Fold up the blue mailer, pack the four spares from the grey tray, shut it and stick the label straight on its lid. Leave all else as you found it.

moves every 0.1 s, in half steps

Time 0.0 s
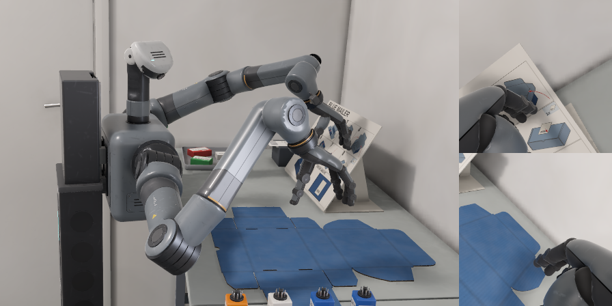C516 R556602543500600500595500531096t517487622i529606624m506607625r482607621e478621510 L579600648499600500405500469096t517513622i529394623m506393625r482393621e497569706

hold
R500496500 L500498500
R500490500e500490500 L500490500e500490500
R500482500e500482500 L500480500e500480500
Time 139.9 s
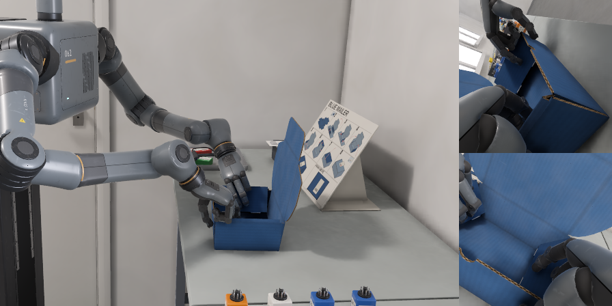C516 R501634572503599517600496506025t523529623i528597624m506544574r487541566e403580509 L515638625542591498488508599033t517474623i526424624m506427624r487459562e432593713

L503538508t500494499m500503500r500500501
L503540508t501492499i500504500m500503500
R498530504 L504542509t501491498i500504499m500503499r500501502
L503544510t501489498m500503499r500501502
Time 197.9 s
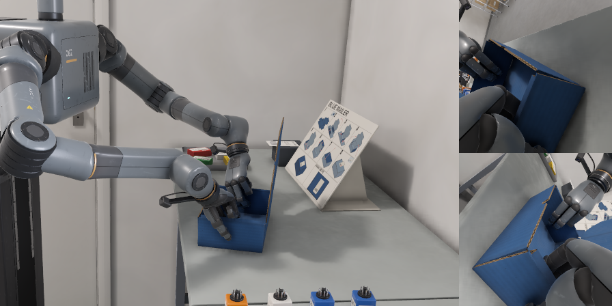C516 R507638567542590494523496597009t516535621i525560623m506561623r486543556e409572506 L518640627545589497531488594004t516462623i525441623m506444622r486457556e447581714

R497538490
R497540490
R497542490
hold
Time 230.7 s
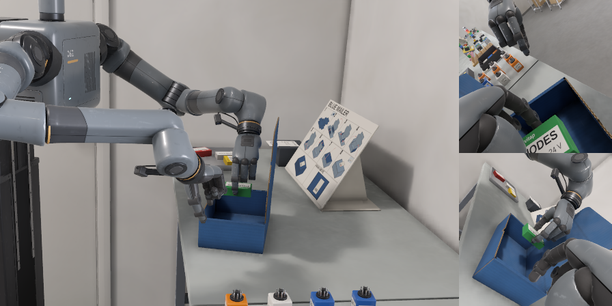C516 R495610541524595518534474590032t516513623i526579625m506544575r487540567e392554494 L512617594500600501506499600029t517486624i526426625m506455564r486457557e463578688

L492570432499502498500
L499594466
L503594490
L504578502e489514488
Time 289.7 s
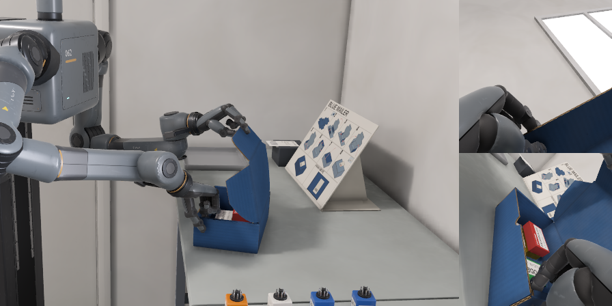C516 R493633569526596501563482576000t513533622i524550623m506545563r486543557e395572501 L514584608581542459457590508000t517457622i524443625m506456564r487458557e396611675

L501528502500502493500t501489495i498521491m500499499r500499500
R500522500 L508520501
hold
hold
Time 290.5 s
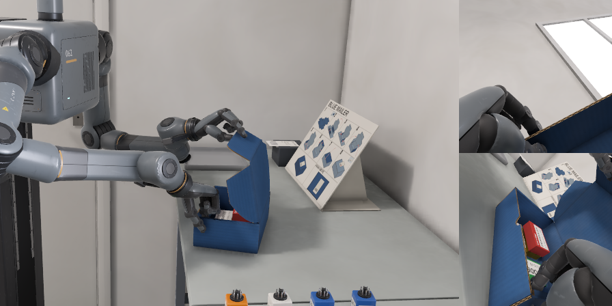C516 R493633569526597501563482575000t513533622i524550623m506545563r486543557e395572501 L512586608582539457460592507000t517458622i524443625m506455563r486457557e401610688

L502522506t500501500
L502524506t500503500i500500499
L500524507t500503500i500501499
L500530507t500504500i500500499
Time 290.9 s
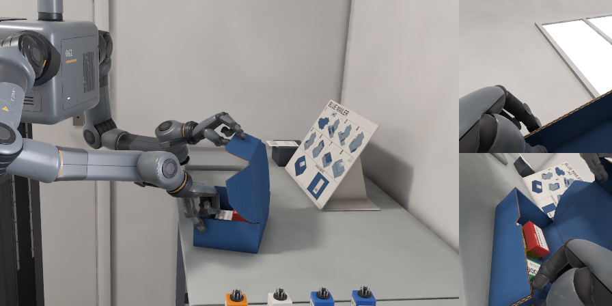C516 R493633569526597501563482575000t513533622i524550623m506545563r486543557e395572501 L511589609582539458460591508000t517460622i525437626m506455563r486457557e402609692

L500538507t500511501i501495499m500501505r500502504
Rt507517495i499482491 L505546506t500517501i501490498m500502507r500501505
L511550504t500515501i501492498m500502507r500502506
L518550501501500504500t500510501i501496499m500500506r500501505
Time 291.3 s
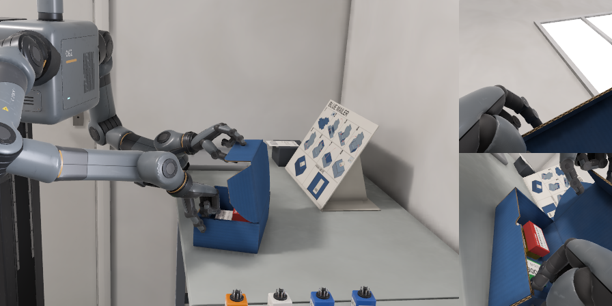C516 R493633569526597501563482575000t513533622i524550624m506545563r486543557e395572501 L511597609582539458460591508020t517476623i526422625m506457570r487459562e405607698

L526546498500500510500i500501499m500500503r500501506
L532542496501500514500i500506499m500499504r500500505e502508476
L534536495503500518500i499509500m500499502r500500502e494512462
L525526497i499512500
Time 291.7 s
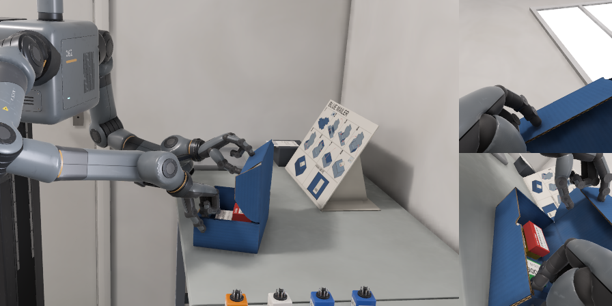C516 R493633569526597501563482575000t513533622i524550624m506545563r486543557e395572501 L515604609578546458453588509027t517480624i527417624m506456575r487460568e406608695

L513516498502500506500i499513500r500500499
R499522498 Li499511500
Li499509499
hold
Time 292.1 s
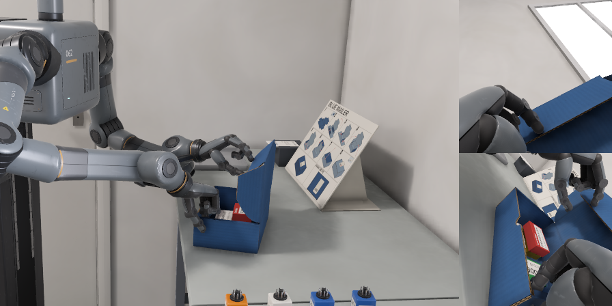C516 R493633569526597501563482575000t513533622i524550624m506545563r486543557e395572501 L516605608577547458452587509022t517480624i526429624m506456575r487460567e406608694

hold
R499514498t506514496i499485493 L485498496505478506500t500502500i500501500e436514430
R499508498t502505499i499494498 L464492499511456512500t500508500i501494501e397516380
R498506497t500501500i500501500 L454486499513446515500t500508500i501490501e412504388
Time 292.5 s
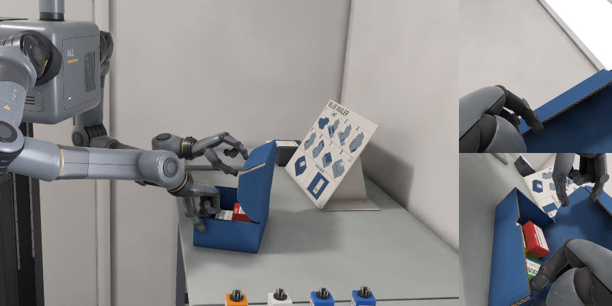C516 R493633568525597501563483575000t513532623i524551624m506545563r486543557e394571501 L511604609581553477446584503028t517485624i526426625m506456575r487460567e395610681

Rt500499500i500501500 L453484500515444517500i501491501e451494417
Rt500498500i500501500 L458484514515452527500e471492434
Rt500497500i500501500 L466484528512464540500i500498500e485492446
R500502500t501495500i501506500m500500501r500500501 L481488534508484551500t500501500e505496464
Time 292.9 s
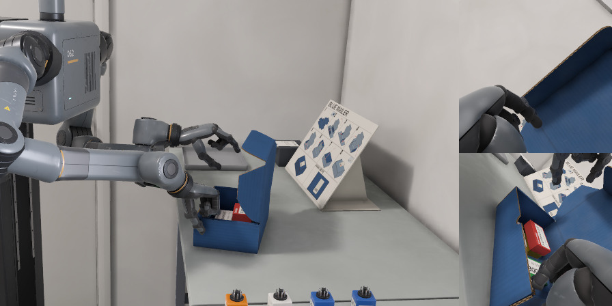C516 R493634568525597501563483575002t513530623i524553624m506545563r486543557e395571501 L503601613572569506432572492035t517488624i527419625m506456575r487460567e387609666

Rt502491501i501516500m500499505r500499505 L496492538502502556500e533502483
Rt503493501i501514500m500500506r500499505 L505494544498516558500e559510506
R501500502t503498501m500500506r500499505 L510496550500524557500e582510524
R501476502m500500506r500499505 L513498558501532552500e594506553
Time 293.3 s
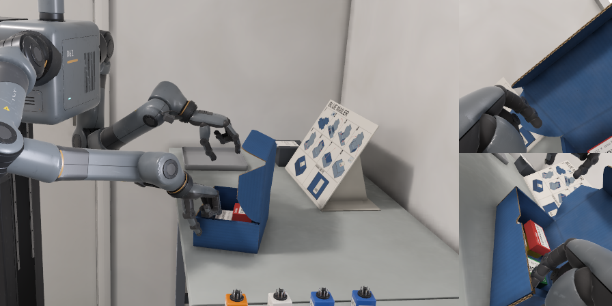C516 R493633568525597501564483575017t516523624i525568624m506544570r487541563e394571501 L503601624533594500406533504035t517489624i527419625m506456575r487460567e399611667

R501444502i500500501m500499505r500499504 L517498567502542543500e596498583
R502422513r500499503 L520498575503550530500e578490602
R506416535499500498500m500500502 L523498578504556519500e552484591
R511440566499498496500 L537504577495556514500e541482566
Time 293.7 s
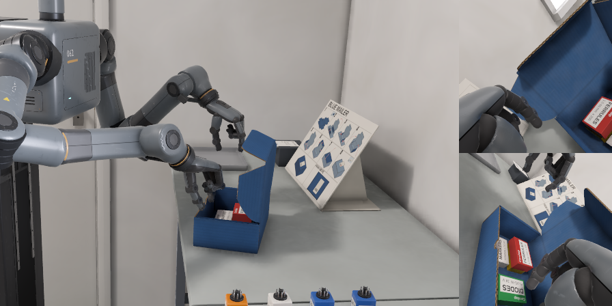C516 R494617574526597500563483576015t517524624i525568625m506544575r487540566e397566499 L507601640512599495410513542035t517489624i527419625m506456575r487460567e415609686

R517476594500498493500 L558506572482552513500e548476559
R522496611498498491500 L581510552465538513500
R523498612498498491500 L602514527451518514500
R520500612500498493500 L610518508442502513500
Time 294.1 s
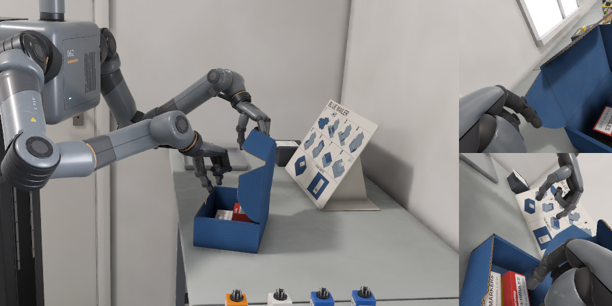C516 R498615594531595500561480577015t517524624i525568625m506544575r487540566e408580511 L523602649500596470420518558035t517489624i527419625m506456575r487460567e428604693

R519498610 L609520496441496514500
R517498607499500496500 L606522492441494514500
R516498603 L606522492442492516500
R514500587 L590522491451492514500
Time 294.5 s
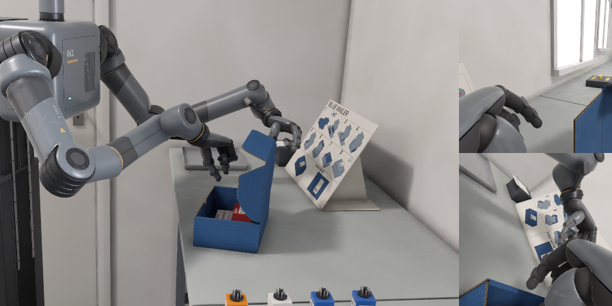C516 R503615621533594499560479577015t517524624i525568625m506544575r487540566e421589528 L549606647491570429415532542035t517489624i527419625m506456575r487460567e444597686

R510500567 L570520491463494510500
R503498538 L540514490478496507500
R498498511 L512506493
L499502496498498501500
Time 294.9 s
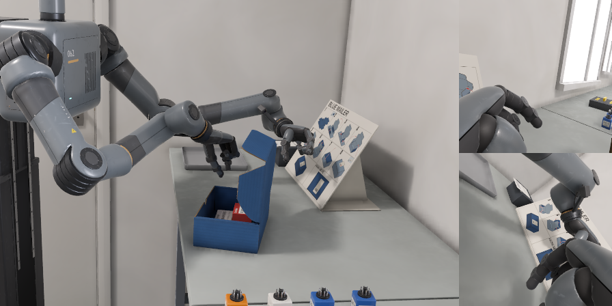C516 R504615628533594499561479577015t517524624i525568625m506544575r487540566e425591536 L556607645490558419413534536035t517489624i527419625m506456575r487460567e453591684

L498502497500498500500
R500502500
R504528502 L498504477501500502500
R504562505 L493504443501500504500
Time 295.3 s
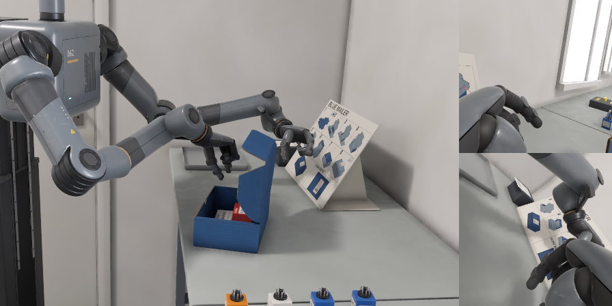C516 R505620628533594499560479577015t517524624i525568625m506544575r487540566e424591536 L556608642490558419413534535035t517489624i527419625m506456575r487460567e452591683

R501576502 L491506430502500506500
R500570500 L490504433502500506500e491508484
R500544500 L494502458e494506499
R498516501 L497502485e498502504
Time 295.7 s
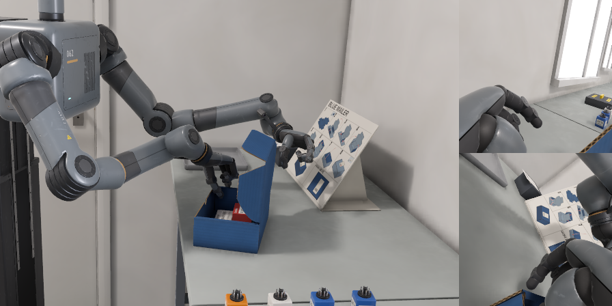C516 R505632628533594500560479577015t516525624i525568625m506544575r487540566e421595539 L554608630488559420412530536035t517489624i527419625m506456575r487460567e451593679

R498504504 L500500503
hold
hold
hold
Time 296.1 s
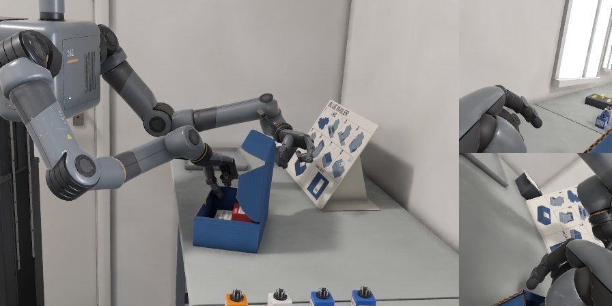C516 R505632628533594500560479577015t516525624i525568625m506544575r487540566e421595539 L554608630488559420412530535035t517489624i527419625m506456575r487460567e450593680

Rt502500500 L499500498
L496498498
L494498499
hold
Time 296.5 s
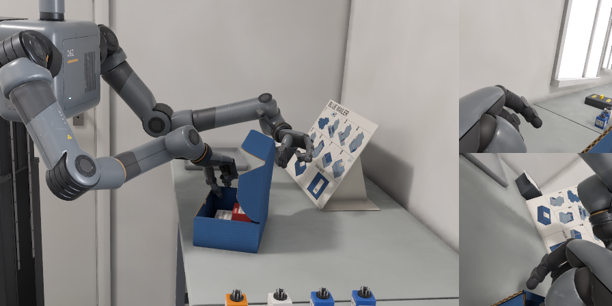C516 R505632628533594500560479577015t517525624i525568625m506544575r487540566e421595539 L553608630488559420412531535035t517489624i527419625m506456575r487460567e450594679

hold
R499500498
Rt501502500i500497500 L502500499
Rt500505500i499494500
Ri500494500 L499500498
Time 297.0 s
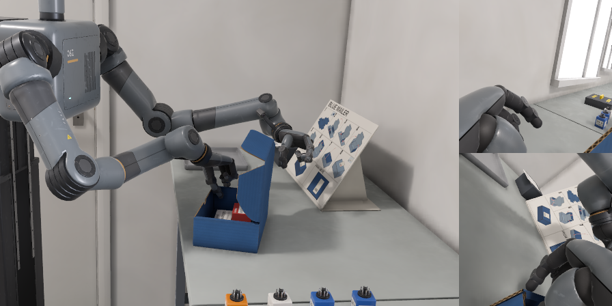C516 R505632628533594500560479577009t517528624i525564625m506544575r487540566e420595539 L553608630488559420412530535035t517489624i527419625m506456575r487460567e450594679

Rt499504500i499493500
R500500500t500504500i500493500
Rt500499500i499493500
Rt500499500i499493500
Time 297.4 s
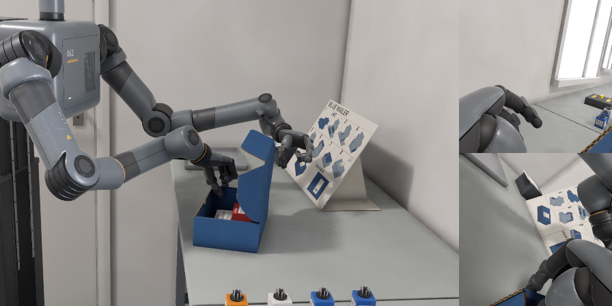C516 R505632628533594500560479577004t517530624i524557626m506544575r487540566e420595539 L553608630488559420412531535035t517489624i527419625m506456575r487460567e450594679

Rt500503499i499496499
Rt501511498i499491496m500500498r500500499
Rt502518495i499485493m500500497r500500497
Rt502520494i498483492m500500497
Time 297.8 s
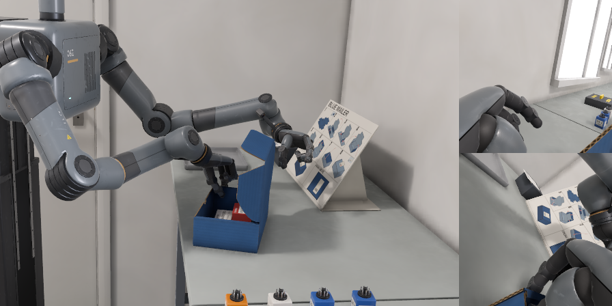C516 R505632628533594499560479577000t516532623i524553625m506544573r487540565e420595539 L553608630488559420412530535035t517489624i527419625m506456575r487460567e450594679

Ri499483491m500500497r500500497
Rt503518494i499482491m500500497r500500497
Rt503518494m500500497r500500497
Rt504519494i499481491m500500497r500500497
Rt504520493m500500497r500500497
R500504500m500500497
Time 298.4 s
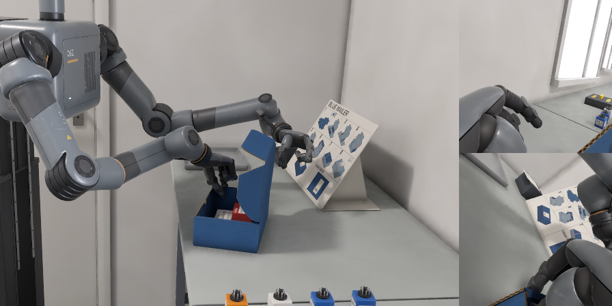C516 R505632628533594500561479577000t516534623i524552625m506544567r487540559e420595539 L553608630488559420412530535035t517489624i527419625m506456575r487460567e450594679

R500508500i498480490m500500497r500501498
R498508501
Rm500501498r500501499 L500500503
hold
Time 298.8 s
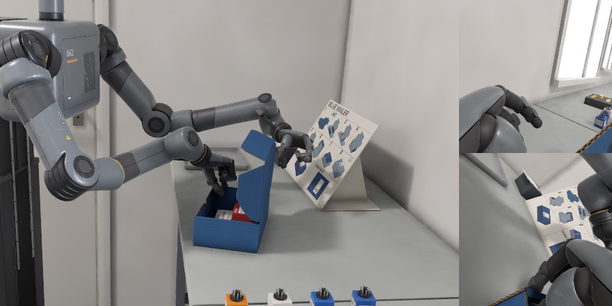C516 R505632628534594500560478577000t515534623i524552625m506545564r487541557e420595539 L553608630488559420412531536035t517489624i527419625m506456575r487460567e450594679

Rr500501499
R498508501
R498512501
R498514501
R500514500
R501514502
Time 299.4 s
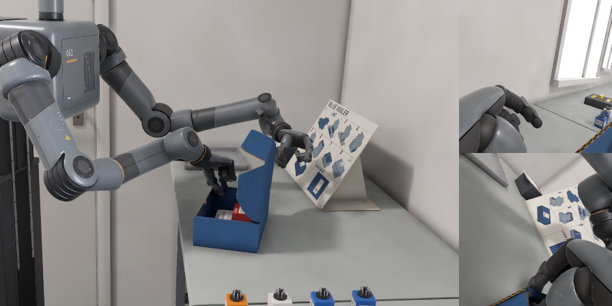C516 R505633628534594500560478577000t515535623i524552625m506545564r486542557e420596539 L553608630488559420412531536035t517489624i527419625m506456575r487460567e450594679

hold
hold
R501516502t506519493r500501500 L477498509498500491500
R501518502 L451496518495500484500e443540520
R500518500 L437496519493502480500e431542531
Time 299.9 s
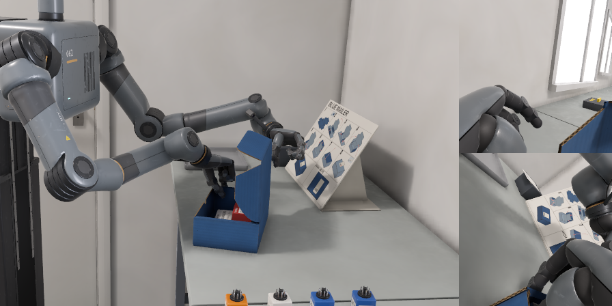C516 R505633628534594500560478577000t514534623i524552624m506545564r486543556e420596539 L548607632492558419414537535035t517489624i527419625m506456575r487460567e444598681

L437498512493504480500e431536521
R500520500 L442504496e438528514
Rt507519493 L448506476498500501500e450520520
R500520497 L463504453502500513500e471510511
